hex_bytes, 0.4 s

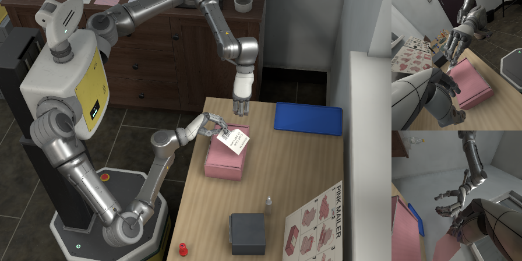R 17 1342 1153, 89 45 -2, 36 -69 63, 0, tips 19 50 131, 26 57 136, 6 51 132, -12 47 129. L 81 1352 1278, 3 99 13, 15 -14 98, 41, tips 14 -22 134, 25 -79 136, 6 -79 135, -11 -79 131. Base. Camera 2259, -5 76 65, 100 6 0

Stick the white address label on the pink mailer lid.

82C7C27FB7618A1464FFF8007FF80C8008008008008008008008008008008008008008008009CB800800800800800800800800800800800800800800800
